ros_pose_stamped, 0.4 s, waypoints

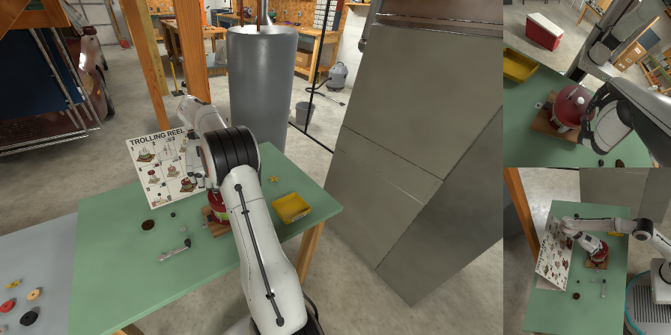R 581 -99 141, 1 1 -100, -97 25 -1, 5, tips 24 47 155, 25 84 157, 9 63 90, -15 60 80, -32 59 73. Base. Camera 13 108 722, 64 -43 -63, -56 -83 0
pose: {position: {x: 0.5810, y: -0.0987, z: 0.1415}, orientation: {x: -0.610, y: 0.792, z: -0.001, w: 0.006}}
gripper: {position: 0.0050}
thumb: {thumb_x: 0.0245, thumb_y: 0.0473, thumb_z: 0.1554}
index: {index_x: 0.0255, index_y: 0.0839, index_z: 0.1571}
middle: {middle_x: 0.0093, middle_y: 0.0633, middle_z: 0.0903}
ring: {ring_x: -0.0147, ring_y: 0.0603, ring_z: 0.0804}
little: {little_x: -0.0321, little_y: 0.0591, little_z: 0.0734}
base: {forward: 0.0000, left: 0.0000, turn_left: 0.000}

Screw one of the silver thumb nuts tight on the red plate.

pose: {position: {x: 0.5783, y: -0.1005, z: 0.1422}, orientation: {x: -0.896, y: 0.444, z: 0.003, w: -0.012}}
gripper: {position: 0.0065}
thumb: {thumb_x: 0.0245, thumb_y: 0.0463, thumb_z: 0.1544}
index: {index_x: 0.0247, index_y: 0.0867, index_z: 0.1570}
middle: {middle_x: 0.0084, middle_y: 0.0619, middle_z: 0.1043}
ring: {ring_x: -0.0137, ring_y: 0.0573, ring_z: 0.0894}
little: {little_x: -0.0301, little_y: 0.0548, little_z: 0.0816}
